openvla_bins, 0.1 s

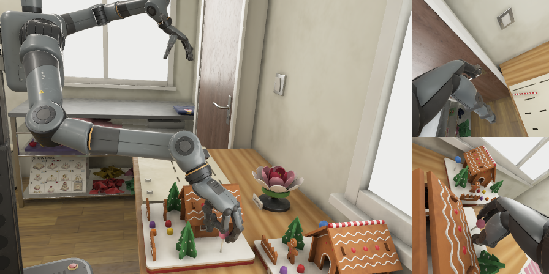R 34 226 782, -7 95 30, 86 21 -47, 39, tips 17 19 124, 26 75 125, 6 75 125, -13 40 66. L -121 -351 1421, -8 95 29, -88 7 -46, 96, tips 17 13 122, 29 -106 123, 6 -107 125, -18 -107 121. Base. Camera 513, 8 -95 -29

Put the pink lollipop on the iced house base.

128 123 127 128 128 128 105 128 128 128 128 128 128 128 128 128 128 128 128 128 128 128 128 128 128 255 128 128 128 128 128 128 128 128 128 128 128 128 128 128 128
